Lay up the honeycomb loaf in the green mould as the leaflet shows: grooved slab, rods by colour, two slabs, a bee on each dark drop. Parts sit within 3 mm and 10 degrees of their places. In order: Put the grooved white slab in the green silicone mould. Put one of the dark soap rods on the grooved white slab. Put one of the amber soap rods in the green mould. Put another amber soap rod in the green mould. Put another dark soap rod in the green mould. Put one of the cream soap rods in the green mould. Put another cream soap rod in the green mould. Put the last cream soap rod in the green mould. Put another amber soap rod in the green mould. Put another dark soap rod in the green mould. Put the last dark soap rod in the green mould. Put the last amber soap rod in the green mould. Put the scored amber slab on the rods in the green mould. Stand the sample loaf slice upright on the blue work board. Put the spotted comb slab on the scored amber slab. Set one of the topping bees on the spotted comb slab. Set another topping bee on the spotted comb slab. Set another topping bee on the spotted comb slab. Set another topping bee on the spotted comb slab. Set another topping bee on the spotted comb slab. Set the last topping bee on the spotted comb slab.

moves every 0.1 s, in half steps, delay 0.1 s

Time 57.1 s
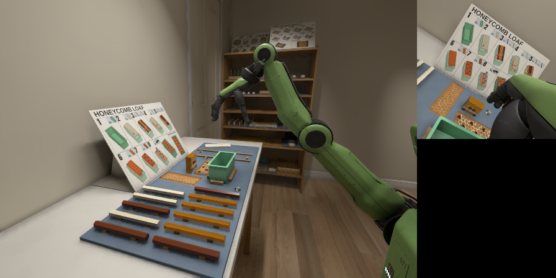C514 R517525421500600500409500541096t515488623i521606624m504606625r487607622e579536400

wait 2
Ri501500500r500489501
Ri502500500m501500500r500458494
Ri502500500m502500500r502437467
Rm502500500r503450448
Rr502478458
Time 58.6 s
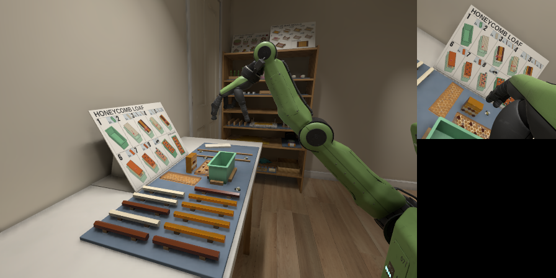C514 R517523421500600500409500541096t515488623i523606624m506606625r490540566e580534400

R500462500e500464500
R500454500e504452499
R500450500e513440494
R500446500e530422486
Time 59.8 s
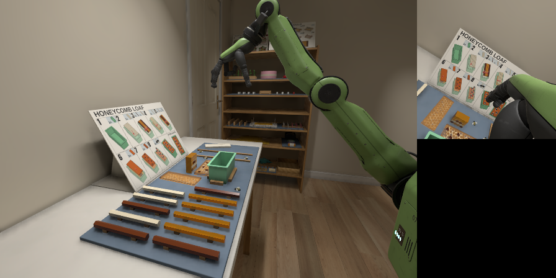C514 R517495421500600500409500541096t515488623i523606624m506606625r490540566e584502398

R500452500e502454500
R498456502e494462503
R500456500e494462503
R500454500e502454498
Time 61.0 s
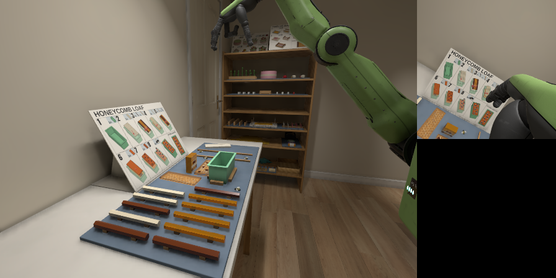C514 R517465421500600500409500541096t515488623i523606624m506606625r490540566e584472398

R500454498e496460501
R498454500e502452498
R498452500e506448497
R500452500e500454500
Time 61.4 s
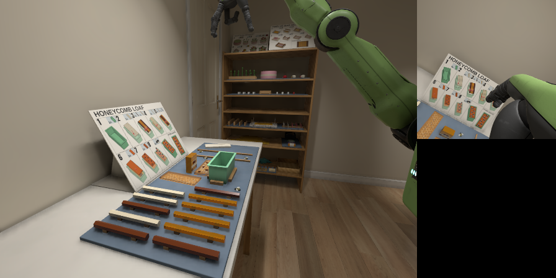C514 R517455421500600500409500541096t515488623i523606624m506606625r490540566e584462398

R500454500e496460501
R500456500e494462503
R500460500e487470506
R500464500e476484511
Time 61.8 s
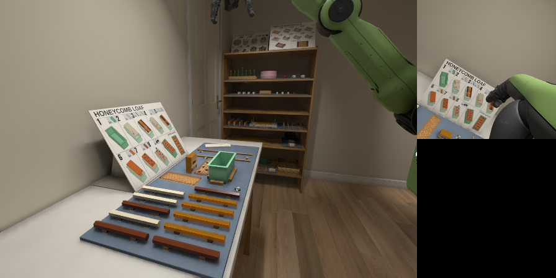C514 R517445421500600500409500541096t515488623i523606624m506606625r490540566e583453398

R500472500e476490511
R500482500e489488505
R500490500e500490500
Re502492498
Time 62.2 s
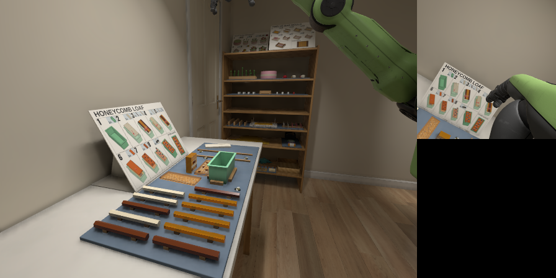C514 R517440421500600500409500541096t515488623i523606624m506606625r490540566e579450400

hold
hold
R500500502t500501500i500498501m500499500
R496510520498504502500t500509501i500488501m500491500
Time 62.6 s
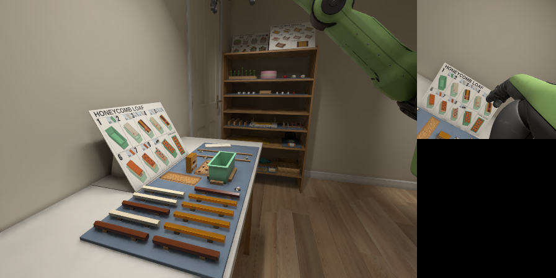C514 R517439421500600500409500541096t515488623i523606624m506606625r490540566e579449400

R491524539496506501500t500512501i500486501m500488500
R484542563492510501500t500514501i501489500m500488500
R482554578490514501500t500510500i501497499m500489500
R487562587490516501500t500506500i500496500m500495500
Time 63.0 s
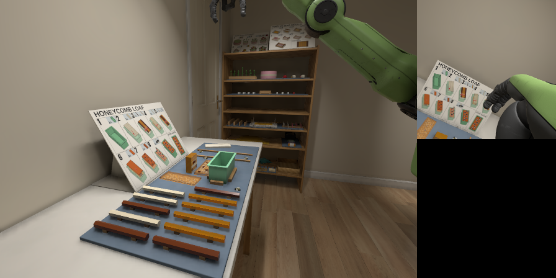C514 R514445430499600496411501546075t515502624i524591626m506593625r490540566e578453405

R493564590492516501500t500501500m500496500
R495568588492518501500t500502500i500496500m500498500
R499572587492520501500t500501500i500499500m500499500
R506576583492520499500
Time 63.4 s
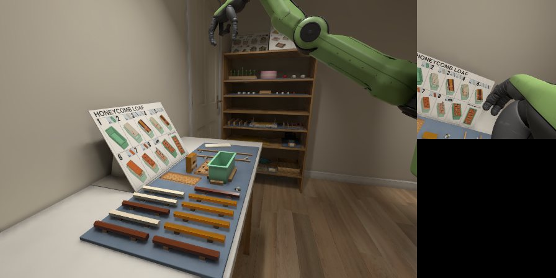C514 R512459449498599489418504557067t515506624i524587625m506588625r490540566e576463415

R510578582492520499500
R514578580494520499500
R517580577494520499500
R521582573496522498500
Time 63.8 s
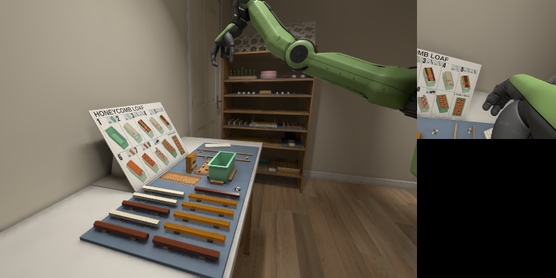C514 R514478468496599484429509569066t515506624i524587625m506588625r490540566e575479428

R523582571496522498500
R528582570498524498500
R530584568498524498500
R534586567499524496500
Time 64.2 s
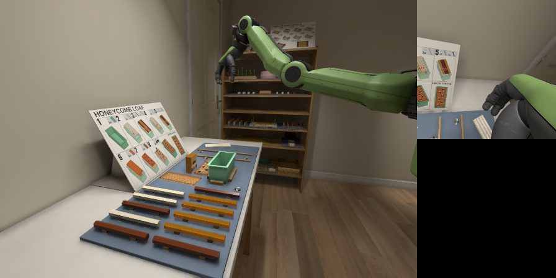C514 R519493482495598482440511579066t515506624i524587625m506588625r490540566e577489434

R536584563500524496500
R539584559502524496500
R541586558502524496500
R543586556502524496500
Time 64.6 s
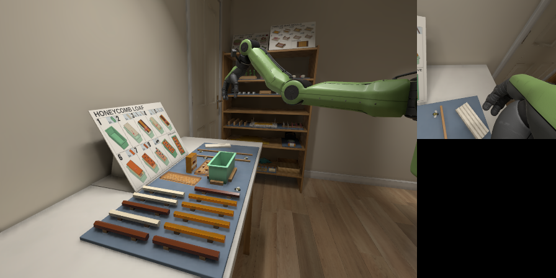C514 R526511495494598483455512588066t515506624i524587625m506588625r490540566e581504441

R546586554504524497500
R548586550504524497500
R550586549505524495500
R553586547507524495500
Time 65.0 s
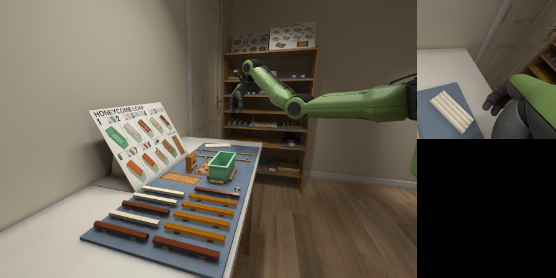C514 R535530507494599487472511595066t515506624i524587625m506588625r490540566e588518446

R555586543507524495500
R555586541509522495500
R558584539509522495500
R558580535508522497500
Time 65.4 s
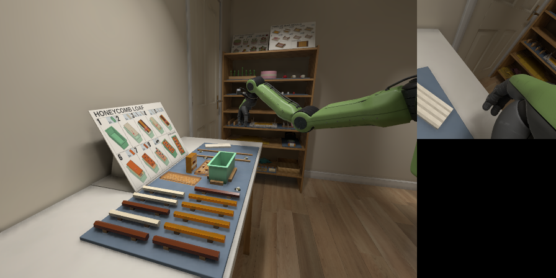C514 R547548517496600493489506599066t515506624i524587625m506588625r490540566e597531448

R555574531508518497500
R544558522506514497500
R534540514506510497500
R519522508
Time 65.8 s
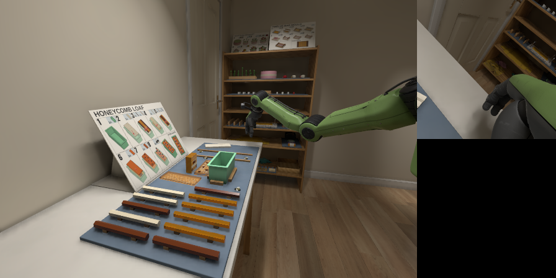C514 R557562523497600499501501600066t515506624i524587625m506588625r490540566e606540449

hold
hold
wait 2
B501500501
B510500507
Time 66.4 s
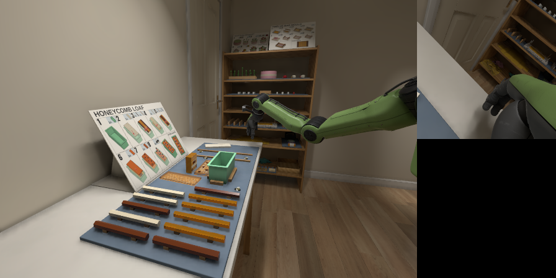C514 R559564524498600500502500600066t515506624i524587625m506588625r490540566e608542449

B525500517
B538501527
R488506500 B543501531
B538501526
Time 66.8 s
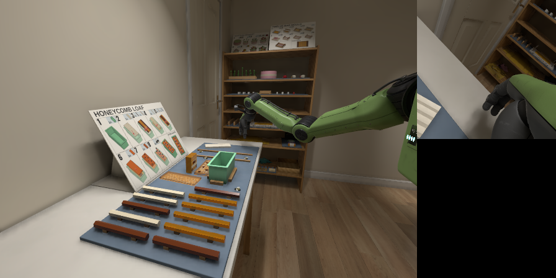C514 R543564524497600500498500600066t515506624i524587625m506588625r490540566e595542452

R504496497 B523500515
R510496499
R510494499
hold
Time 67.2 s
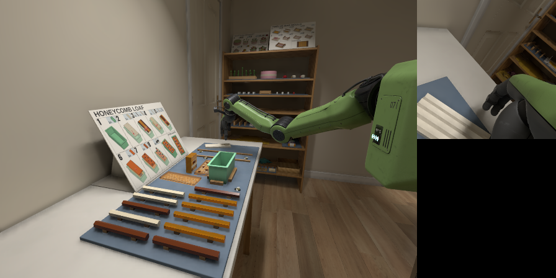C514 R522565523498600500493500600066t515506624i524587625m506588625r490540566e579542453

hold
hold
hold
hold
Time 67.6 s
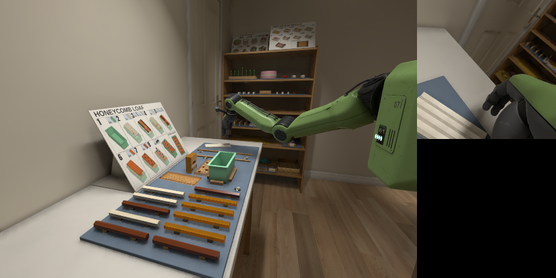C514 R523565523498600500493500600066t515506624i524587625m506588625r490540566e579542453

hold
hold
R500516500
R500530500
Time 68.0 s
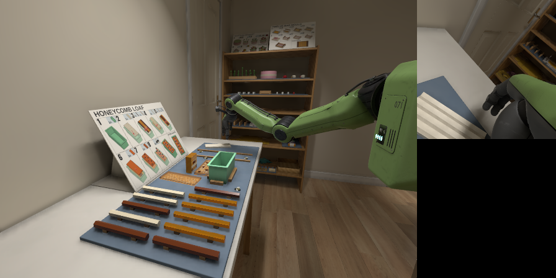C514 R523564523498600500493500600066t515506624i524587625m506588625r490540566e579542453

R500540500
R500540502
R500534500
R500524498500500500500
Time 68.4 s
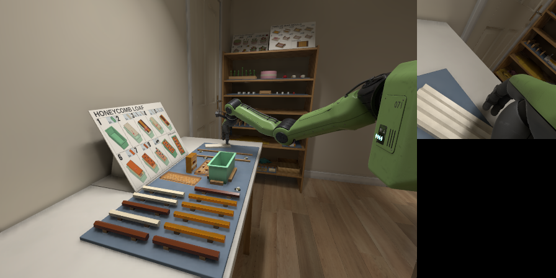C514 R523573524498600500493500600066t515506624i524587625m506588625r490540566e581545452

R500520498
R500514500
R500508500
hold
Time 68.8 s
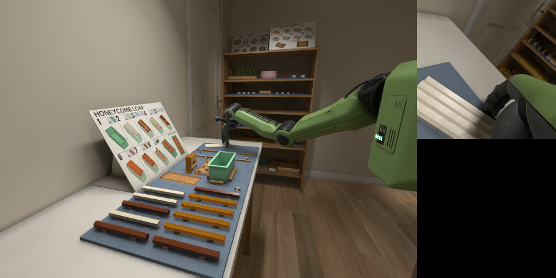C514 R523576523498600500493500600066t515506624i524587625m506588625r490540566e581546452

hold
hold
Rt500505500i500495500m500495500
hold
Ri500495500m500495500
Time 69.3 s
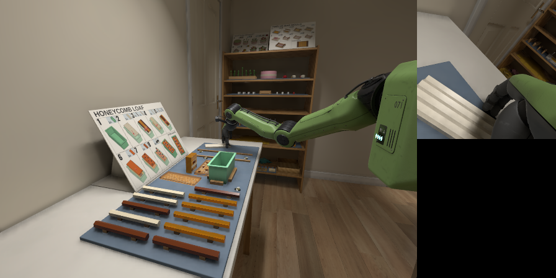C514 R523577523498600500493500600062t515508624i524585625m506586625r490540566e581546452

Rt500504500i500495500m500495500
Rt500504500i500495500m500495500
Rt500499500i500499500m500495500
Rt500502500i500499500m500499500
Rt500505500i500499500r500500498
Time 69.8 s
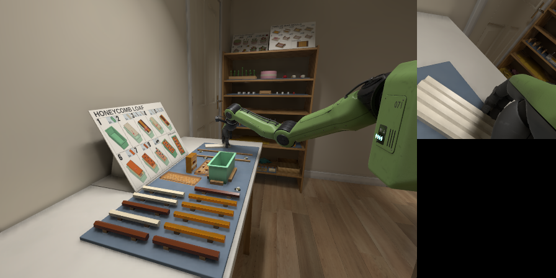C514 R523577523498600500493500600055t515511624i524580626m506580626r490540566e581546452

R500502500t500507500i500498500r500500497
R500504498t500506500m500498500r500500497
R500506498t500505500r500500497
Ri500497500
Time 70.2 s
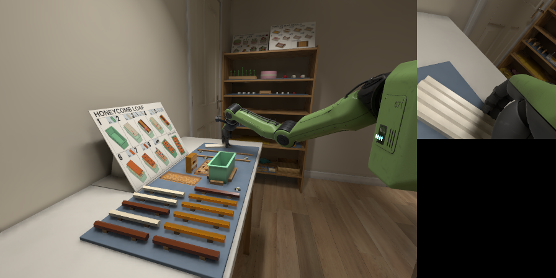C514 R523577523498600500493499600054t515512625i524581626m506581626r490540564e581546452

Rm500497499r500501498
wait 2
Rt501510499i499494499m500495499
Rt501517498i499491499m500492499r500500498
Rt501518498i499491499m500491499r500501497
Rt501519497i499490499m500491498
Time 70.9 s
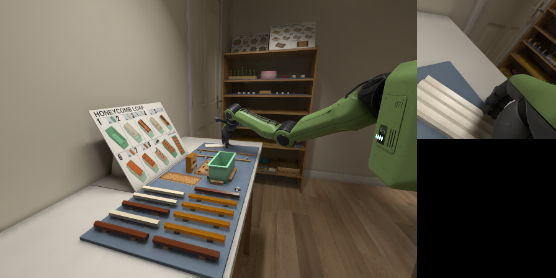C514 R523577523498600500493499600052t515513625i524580625m506580625r490541560e581547452

Rr500501498
Rr500501498
hold
R500500500
R500492500e500490500
R500480500e500478500
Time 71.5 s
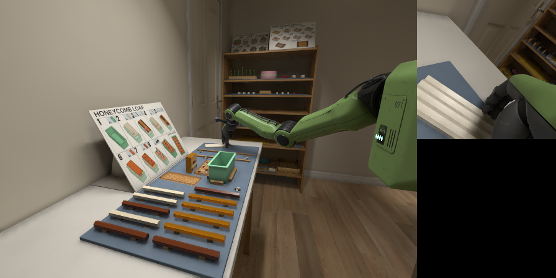C514 R523577523498600500493500600052t515513624i523580625m506580625r490543556e581547452

R500470498e500468500
R502462498e500462500
R500456500e500458500
R500448500e500454502
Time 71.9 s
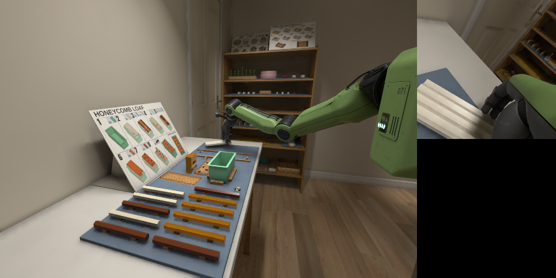C514 R523570523498600500493500600052t515513624i523580625m506580625r490543556e581540451

R500444500e498452502
R500450500e500454502
R500456498e500456500
R500456498e500456500
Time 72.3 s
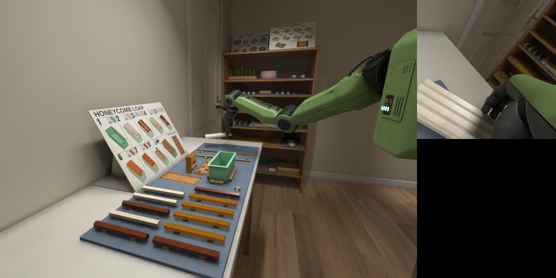C514 R523559523498600500493499600052t515513624i523580625m506580625r490543556e581531452

R500456500e500456500
R500456500e498456500
R500454500e498456500
R500456500e500458500
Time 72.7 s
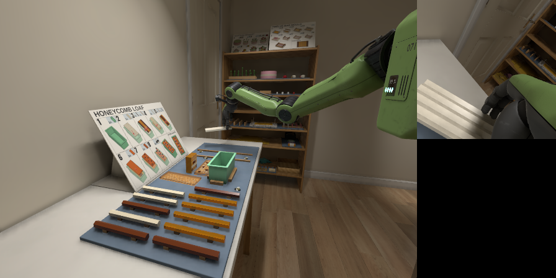C514 R523550523499600500493500600052t515513624i523580625m506580625r490543556e581521452

R500460500e500460500
R500460498e500460500
R498458498e500458500
R498458500e498456500
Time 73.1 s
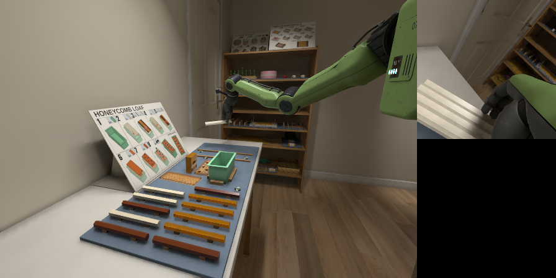C514 R523541523499600500493500600052t515513624i523580625m506580625r490543556e581513452

R500456500e498456500
R500456500e500458500
R500458500e500460500
R500462498e500460500
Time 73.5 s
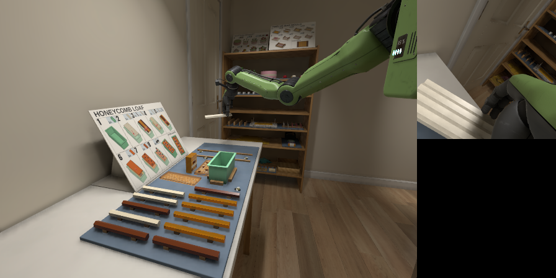C514 R523532523498600500493500600052t515513624i523580625m506580625r490543556e581503452

R500456498e500456500
R500454500e500454500
R500452500e498454500
R500458500e500456500
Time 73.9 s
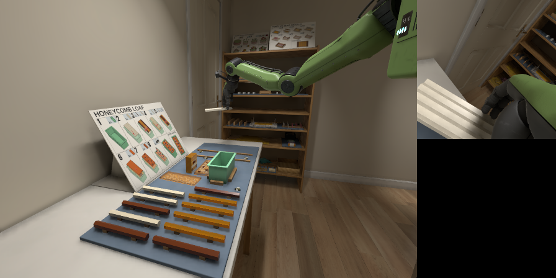C514 R523523523499600500493500600052t515513624i523580625m506580625r490543556e581494452

R498454500e500456500
R500456498e500458500
R500456498e500458500
R500458498e500458500
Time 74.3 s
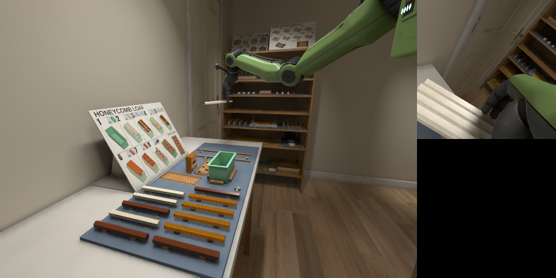C514 R523513523499600500493500600052t515513624i523580625m506580625r490543556e581485452

R500460500e500458500
R500464500e500460500
R500472500e500464498
R498480498e500474498
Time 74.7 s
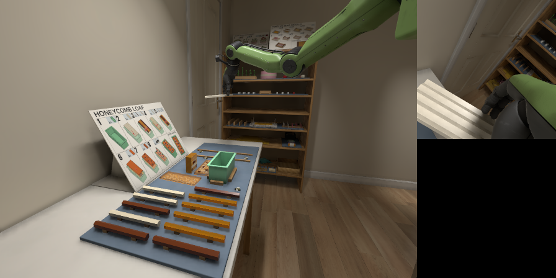C514 R523505523499600500493500600052t515513624i523580625m506580625r490543556e581476452

R498488498
hold
hold
hold
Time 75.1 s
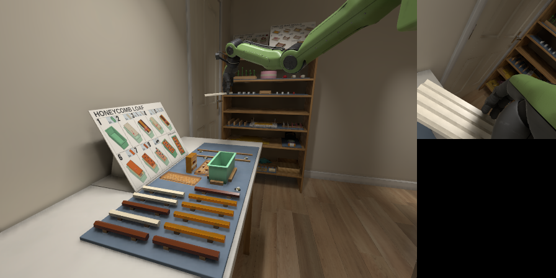C514 R523504523498600500493500600052t515513624i523580625m506580625r490543556e581473451

hold
R519508494503500494500
R541522491505500489500
R564536484508498483500
R579542480509498479500
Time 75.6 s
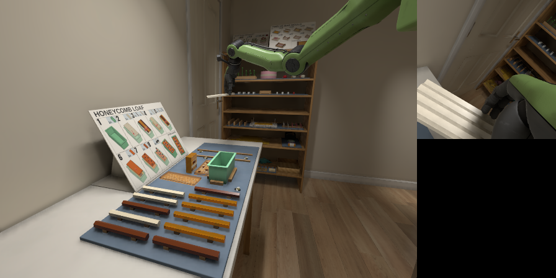C514 R527506522502600502493498600052t515513624i523580625m506580625r490543556e585476451

R588546473509496477500
R593546469511496475500
R595544466511496475500
R595542464509494475500
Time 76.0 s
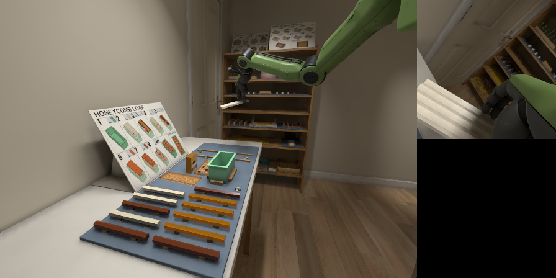C514 R546515518519598511490491599052t515513624i523580625m506580625r490543556e603485451

R596540462507494473500
R596538462507494473500
R594536459507494475500
R594534457505494474500
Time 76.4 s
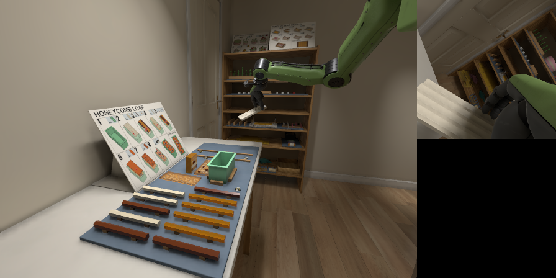C514 R568524511536591519483486598052t515513624i523580625m506580625r490543556e624487450

R596532456503494474500
R596530456503492474500
R592526457503492476500
R584522460501494478500
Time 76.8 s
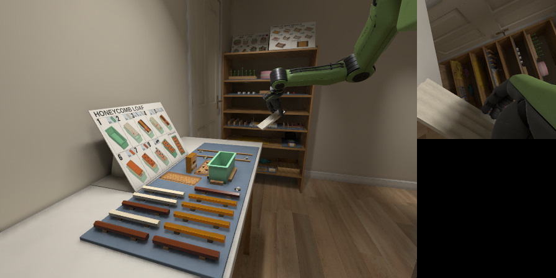C514 R589530502551582526475486596052t515513624i523580625m506580625r490543556e643480450

R567518466498496482500
R548512474498496488500
R524506487499498494500
R507502495
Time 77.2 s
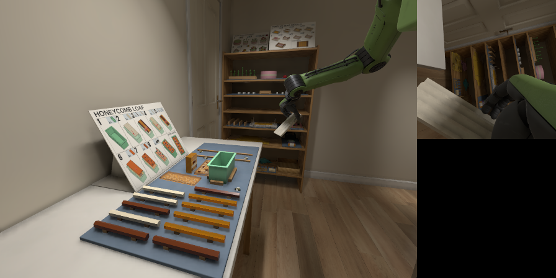C514 R605534495560575529469489594052t515513624i523580625m506580625r490543556e652473451

hold
hold
hold
B500500505
